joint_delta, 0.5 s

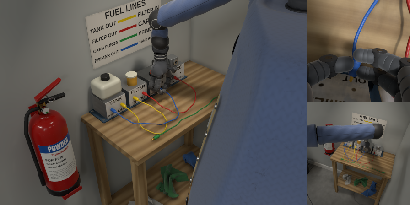R joints 86 80 -116 83 -61 3 22, 575 -813 44, -1 0 -100, 30 95 0, 0, tips 0 -19 159, 15 1 160, -15 7 162. Torso joints 885. Base. Camera 64 424 919, 34 -75 -57, -92 -39 -4

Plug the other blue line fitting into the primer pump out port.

R503471499464469525464499t500519488i500488491m500481489 B500500500
